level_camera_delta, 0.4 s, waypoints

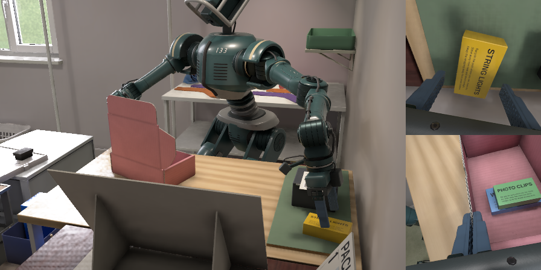R -204 526 1377, 59 67 -45, -60 0 -80, 2. L 303 526 876, 23 97 -13, 50 0 87, 81. Base. Camera 594, -1 34 94, 100 2 0

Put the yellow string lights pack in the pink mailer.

R500500500500500500498 L498517502500500500497 B500500500
